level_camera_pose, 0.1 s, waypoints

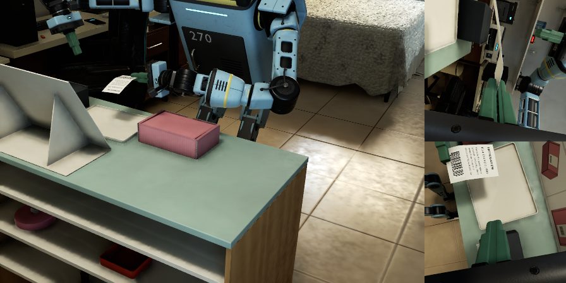R -434 497 1663, 38 90 -23, -51 -1 -86, 0. L -241 575 1647, -85 12 51, -10 -99 7, 0. Base. Camera 726, 1 44 90, 100 -3 0
R392624666538590477449499414000 L440644662415512551490401507000 B500500500

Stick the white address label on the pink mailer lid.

R410632652537590477449499414000 L461644648414515549488401509000
